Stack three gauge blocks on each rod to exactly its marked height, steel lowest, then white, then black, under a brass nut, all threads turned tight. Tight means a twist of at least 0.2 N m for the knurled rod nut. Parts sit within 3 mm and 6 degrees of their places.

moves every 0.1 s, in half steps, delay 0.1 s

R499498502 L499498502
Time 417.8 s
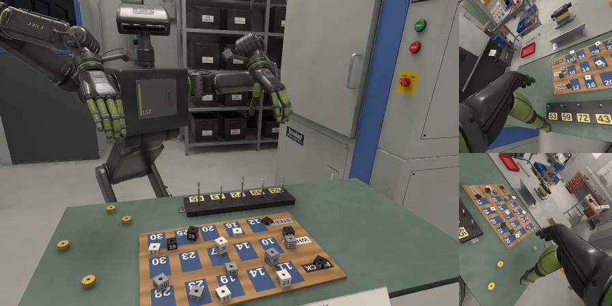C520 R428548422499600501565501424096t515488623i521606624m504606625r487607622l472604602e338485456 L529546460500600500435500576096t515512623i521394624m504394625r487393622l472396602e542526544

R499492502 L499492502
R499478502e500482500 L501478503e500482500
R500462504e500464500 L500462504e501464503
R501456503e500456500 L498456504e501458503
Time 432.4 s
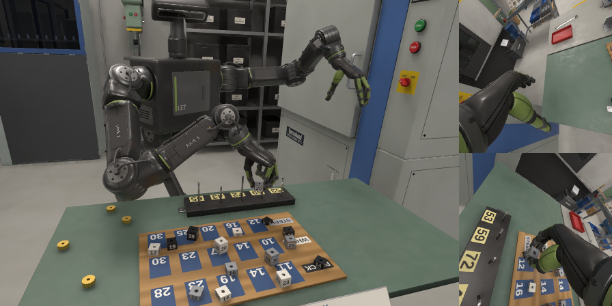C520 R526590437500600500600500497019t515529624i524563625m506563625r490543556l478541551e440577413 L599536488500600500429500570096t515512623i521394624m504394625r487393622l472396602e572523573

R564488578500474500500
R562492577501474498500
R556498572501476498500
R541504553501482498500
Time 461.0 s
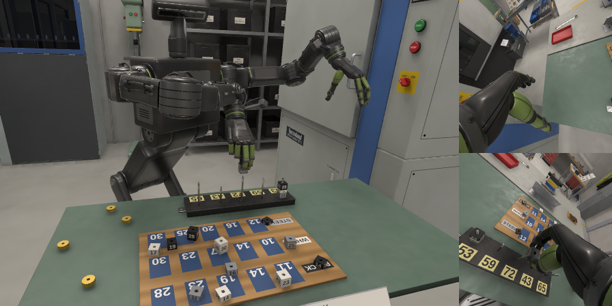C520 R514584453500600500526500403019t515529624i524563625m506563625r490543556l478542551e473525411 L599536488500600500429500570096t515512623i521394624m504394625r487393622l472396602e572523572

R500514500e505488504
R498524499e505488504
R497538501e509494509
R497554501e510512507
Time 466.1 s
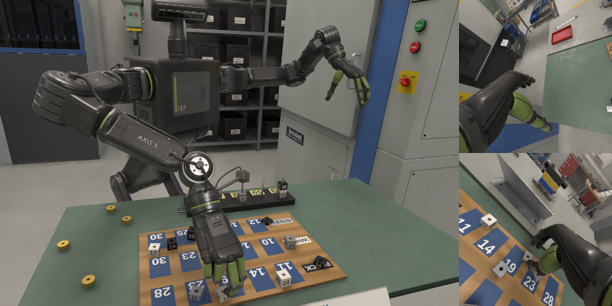C520 R500607361500600500549500413034t514522624i524571625m506572625r490540566l478540559e419525391 L598536488500600500429500570096t515512623i521394624m504394625r487393622l472396602e573523572

hold
hold
hold
R500498504
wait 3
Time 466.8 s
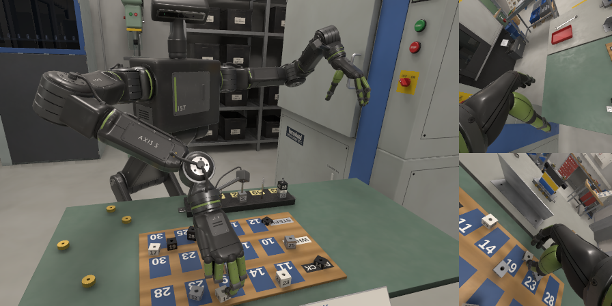C520 R501607362500600500549500413034t514522624i524571625m506572625r490540566l478540559e419525391 L598536488500600500429500570096t515512623i521394624m504394625r487393622l472396602e573523572

R496508500
R496518500500498500500
R494526499
R496528500t501506500i500495500m500494500
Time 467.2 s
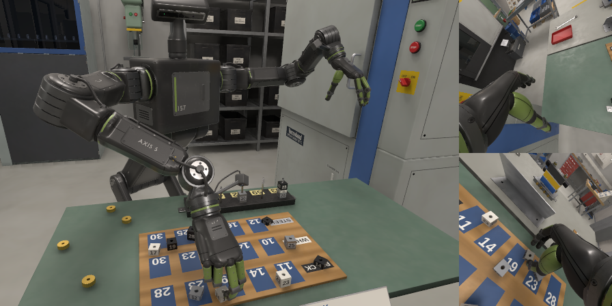C520 R500610362500600500550500413034t514522624i524571625m506572625r490540566l478540559e420526391 L598536488500600500429500570096t515512623i521394624m504394625r487393622l472396602e573523572

R497526501t501502500i500499500m500499500
R499518502t501508499i500497500m500497499r500500499l501500499
R499508502t500504500i500496500m500495500r499500500l500499501
Rm500496500
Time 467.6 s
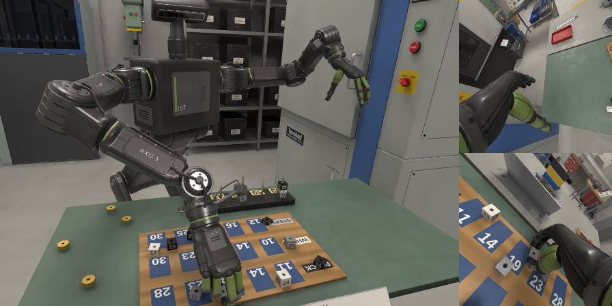C520 R500616362500600500550500413027t515527624i524568625m506568625r490540565l479540559e420529391 L598536488500600500429500570096t515512623i521394624m504394625r487393622l472396602e573523572

Rt500503500i500496500m500496500r500500501
Rt499500500i500499500m501500500
Rt500507498i499497499m500497499r500500499l501501499
Rt501514496i499494498m500494498r500500497l501500497
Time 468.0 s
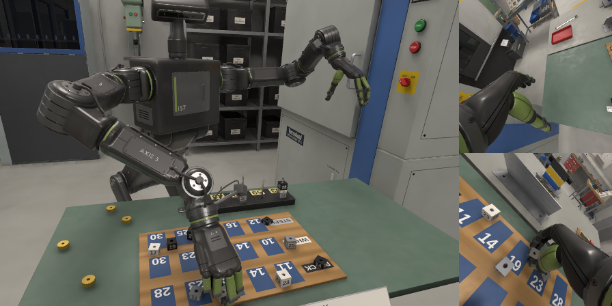C520 R500616362500600500550500413022t515528624i524565625m506565625r490540566l478539560e421529391 L598536488500600500429500570096t515512623i521394624m504394625r487393622l472396602e573523572

Rt502518495i499492498m499492497l501501497
R498486504t502517495i499492498r500500497e503488499
R499470511t502517495i499491498m500491497r500500497l501500497
R504454538500502500500m500491497l501500498
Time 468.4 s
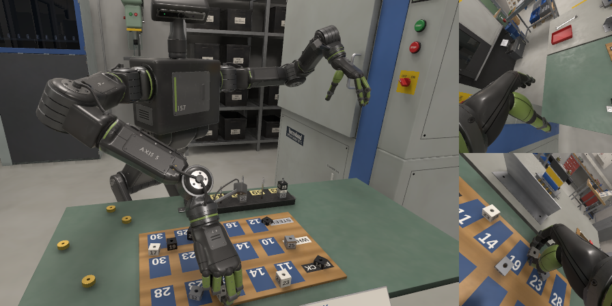C520 R500613363500600500550500413019t515530624i524564625m506564625r490540562l479540556e420527391 L598536488500600500429500570096t515512623i521394624m504394625r487393622l472396602e573523572

R508450566500506500500r500500497l500500498
R513450587500508500500r500500497l500500498
R515454596500508500500e520478501
R513460600500508500500r500501497l500501498e530478502
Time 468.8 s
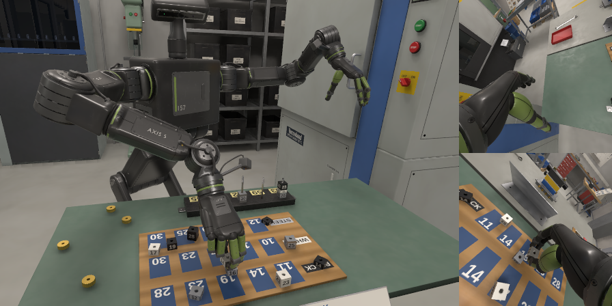C520 R502604377500600500546500411019t515530624i524564625m507564625r490540559l479540554e420524391 L598536488500600500429500570096t515512623i521394624m504394625r487393622l472396602e572523573

R514462603499508502500e543482503
R514466603501508503500e551484505
R514466603502508501500r500501499l500501499e560484509
R515468605500508500500e566486510
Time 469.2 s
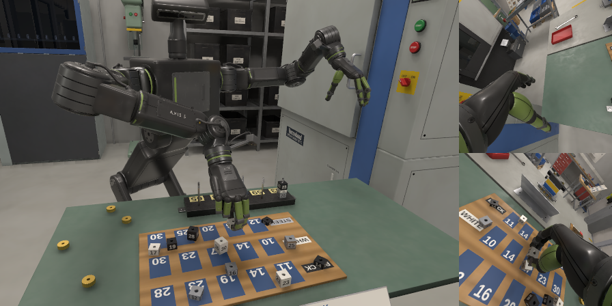C520 R506595402500600500539500408019t515530624i524564625m507564625r490541557l478541552e432519393 L599536488500600500429500570096t515512623i521394624m504394625r487393622l472396602e573523572

R515470605500508500500e578486518
R514472603502508501500r499501499l500501499
R513474605502506501500
R513476605500506500500
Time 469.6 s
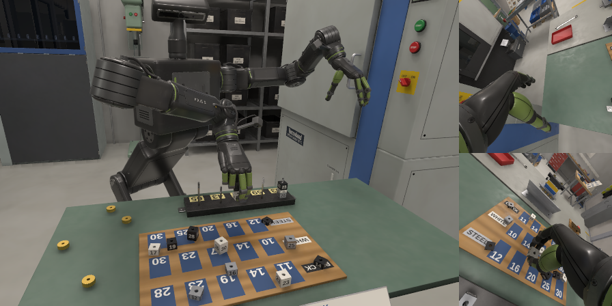C520 R509590422500600500534500406019t515530624i524564625m507564625r490542556l478542551e445517396 L599537488500600500429500570096t515512623i521394624m504394625r487393622l472396602e573523572

R513478605500508500500
R513482605502508501500e593484556
R512488597502508501500e586468565
R510498571500506500500e565484554
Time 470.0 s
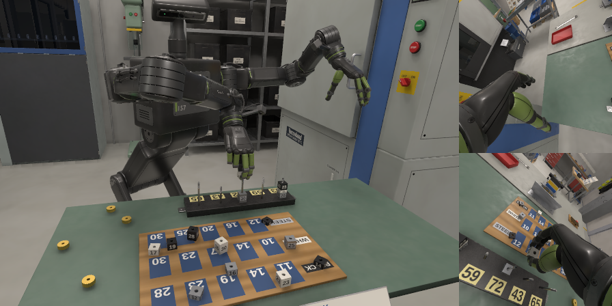C520 R513585445500600500529500404019t515530624i524564625m507564625r490542556l478542551e464516406 L599536488500600500429500570096t515512623i521394624m504394625r487393622l472396602e573523572

R505506545
R499504520
hold
hold
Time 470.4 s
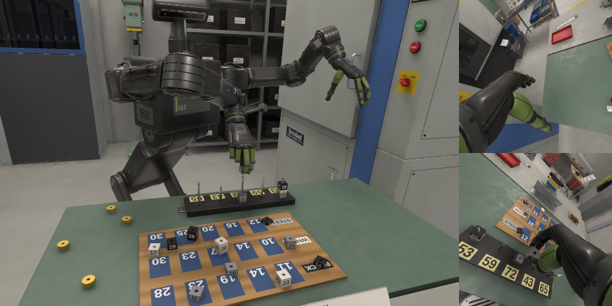C520 R514586453500600500527500404019t515530624i524564625m507564625r490542556l478542551e474514414 L599536488500600500429500570096t515512623i521394624m504394625r487393622l472396602e573523572

hold
R499508502
R499518502
R498518499
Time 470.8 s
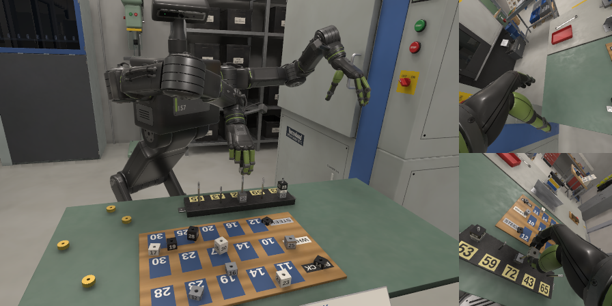C520 R514588453500600500527500404019t515530624i524564625m507564625r490542556l478542551e474515414 L599536488500600500429500570096t515512623i521394624m504394625r487393622l472396602e573523572

R496518498
R496528498
R497540501
R497550501
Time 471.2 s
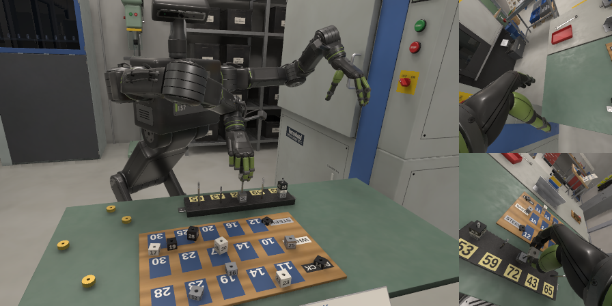C520 R514594453500600500527500404019t515530624i524564625m507564625r490542556l478542551e475518414 L599536488500600500429500570096t515512623i521394624m504394625r487393622l472396602e573523572

R498554499
R498540499e509522509
R497522501t502513496i499494498m499494497r500501500
R499508502t501504499i500498499m500498499
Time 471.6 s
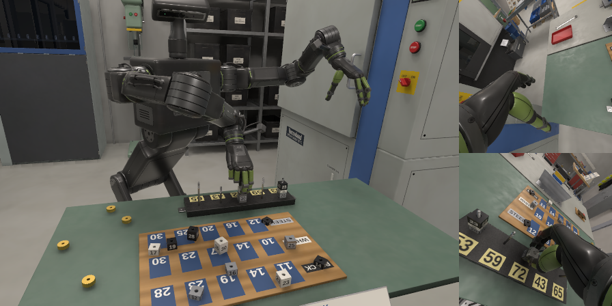C520 R514604453499600500527500404019t515530624i524564625m506564625r490542556l478542551e477525415 L599536488500600500429500570096t515512623i521394624m504394625r487393622l472396602e573523572

Rt500499500i500501500m500501500r500499500
Rt500497500i500503500m500503500r500499500
Rt500495500i500505500m500505500
R498498499t500493500i500507500m500507500r500500503l501498502
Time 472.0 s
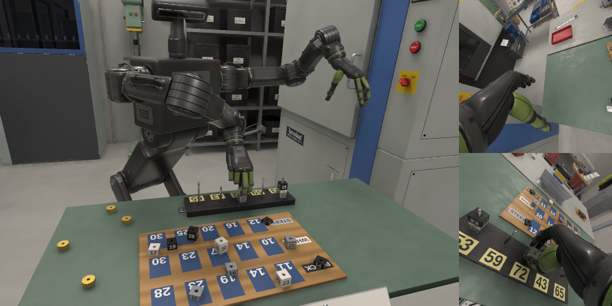C520 R514604453500600500527500404023t515528624i524566625m506566625r490541556l478542551e477525415 L599536488500600500429500570096t515512623i521394624m504394625r487393622l472396602e573523572

Rt500495500i500505500m500505500r500499504l500499503
Ri500502500m500502500r500499507l500499504
Rl500499503
Rr500500503l501497504
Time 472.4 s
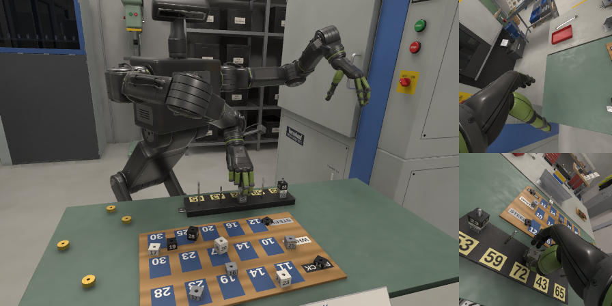C520 R514604453500600500527500404034t515522624i524572625m506572625r490540561l478541554e477525415 L599536488500600500429500570096t515512623i521394624m504394625r487393622l472396602e573523572

Rr500500502l501498503
Rr500500502l501499503
Rr500500502
Rr500500502
Rl500501501
hold
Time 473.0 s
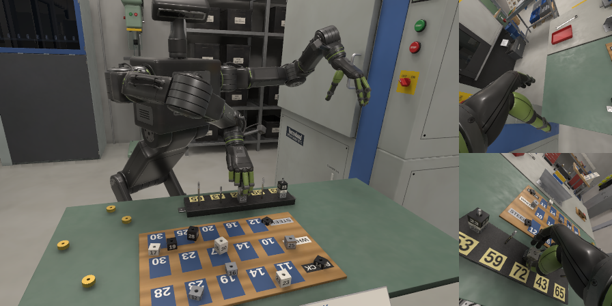C520 R514604453500600500527500404034t515522624i524572625m506572625r490540566l479539559e477525415 L599536488500600500429500570096t515512623i521394624m504394625r487393622l472396602e573523572

hold
hold
R496498498
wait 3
R497482501
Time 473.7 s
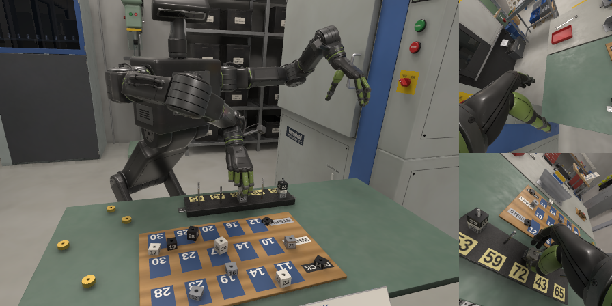C520 R514604453500600500527500404034t515522624i524572625m506572625r490540566l479539559e477525415 L599536488500600500429500570096t515512623i521394624m504394625r487393622l472396602e573523572

R497464501
R497440501
R496424498
R501430489e484454492
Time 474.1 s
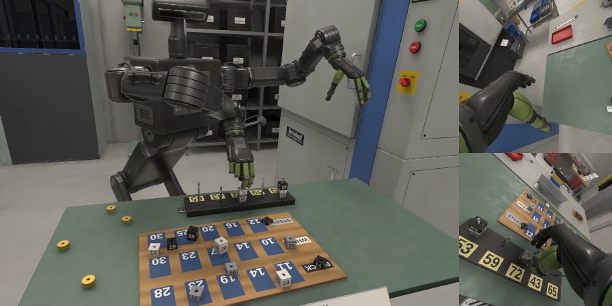C520 R514595453500600500527500404034t515522624i524572625m506572625r490540566l479539559e476521414 L599536488500600500429500570096t515512623i521394624m504394625r487393622l472396602e573523572

R510452476e482464491
R526480452500504500500e476480481
R538502427500506500500
R543516416500508500500
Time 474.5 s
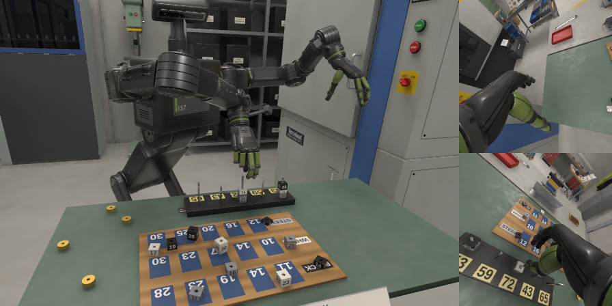C520 R518587445500600500525500403034t515522624i524572625m506571625r490540566l479539559e471514412 L599536488500600500429500570096t515512623i521394624m504394625r487393622l472396602e573523572

R546526416501508498500
R545530417501508498500
R543532416500508500500e496522494
R542534418498508499500e503520499
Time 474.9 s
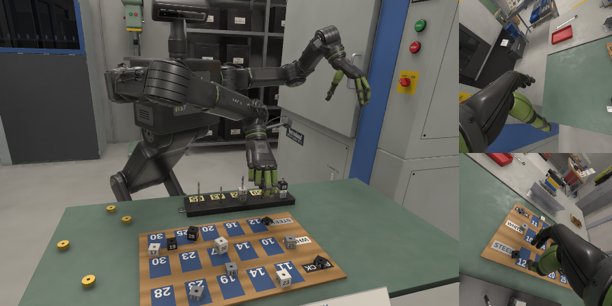C520 R528593427499600501520501402034t515522624i524572625m506572625r490540566l479539559e467518407 L599536488500600500429500570096t515512623i521394624m504394625r487393622l472396602e573523572

R543538421499508497500e509524504
R542538423499508497500
R541534426501506498500
R530526443501504498500
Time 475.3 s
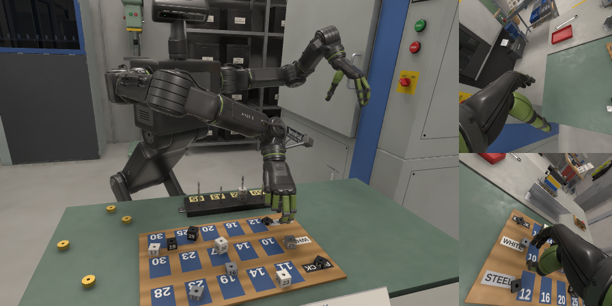C520 R538602409499600500514500401034t515522624i524572625m506572625r490540566l479539559e468523408 L599537488500600500429500570096t515512623i521394624m504394625r487393622l472396602e573523572

R517516466498504499500
R507506486
hold
hold
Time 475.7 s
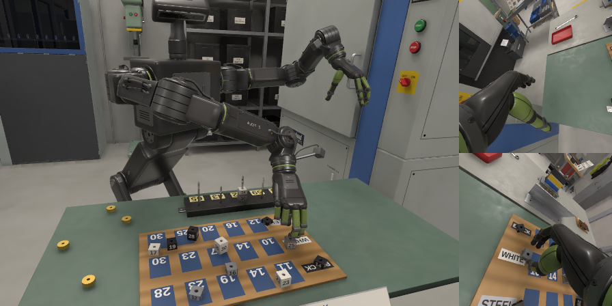C520 R542605402499600500512500401034t515522624i524572625m506572625r490540566l479539559e470527409 L599536488500600500429500570096t515512623i521394624m504394625r487393622l472396602e573523572

R497498501
R498500499
R500508500
R501518498
R500524496
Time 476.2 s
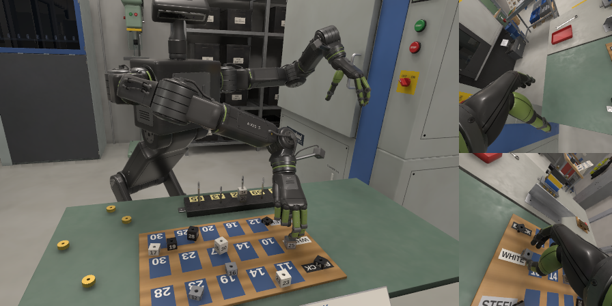C520 R542606402500600500512500401034t515522624i524572625m506572625r490540566l479539559e470528409 L599536488500600500429500570096t515512623i521394624m504394625r487393622l472396602e573523572

R499526497t500505500i500494500m500495500
R498524499t500501500i500499500m500500501
R497518501t500507499i499497499m500497499r500500499l500500499
R497510501t500503500i500495500m500495500r500500499l500499500e506504505
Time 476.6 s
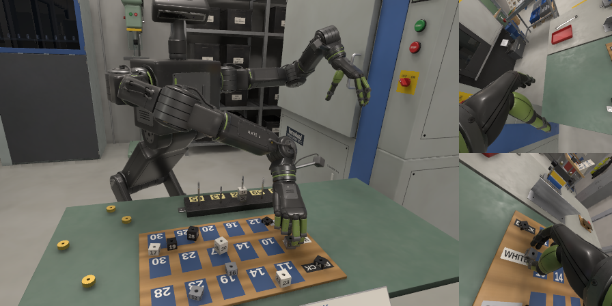C520 R543612402499600500512500401029t515525624i524568625m506569625r490540566l479539559e471532410 L599536488500600500429500570096t515512623i521394624m504394625r487393622l472396602e573523572

Ri500496500m500495500r500500501e503498504
Rt500502501m500496501r500500501l500500501
Rt500503500i500496500m500496500
Rt500499500i500499500m500499500
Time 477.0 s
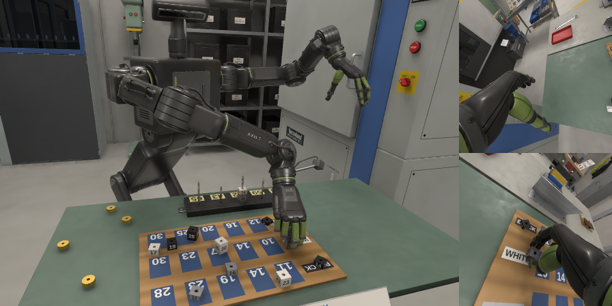C520 R543613402500600500512500401023t515527624i524565625m506565625r490540566l478539560e471532410 L599536488500600500429500570096t515512623i521394624m504394625r487393622l472396602e572523573

Rt501507498i499497499m500496498r500500498l501500499
Rt501515496i499494498m500494497r500500497l501500497
Rt502519495i499493498m500492497
R500494500t501517495i499493498r500500497l501500497
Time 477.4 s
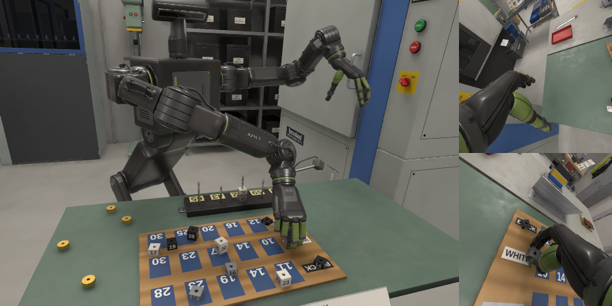C520 R542613402500600500512500401020t515528624i523564625m506563625r490540565l479539559e471532410 L599537488500600500429500570096t515512623i521394624m504394625r487393622l472396602e572523573

R498480504t501517495i499491498m499491497r500500497l501500497
R495464511501498498500
R490448535501496498500r500500497l500500498
R484438564500494500500i499491497r500500497l500500498e500458500 Le500500500
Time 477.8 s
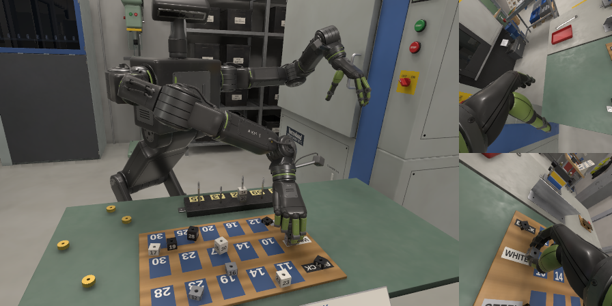C520 R542610403500600500512500401019t515529624i524563625m506563625r490540561l479539555e471530409 L599537488500600500429500570096t515512623i521394624m504394625r487393622l472396602e573523572

R479438583499494502500e505454507
R477444593500494500500r500501497l500501498
R477452598500494500500
R476454599500492500500
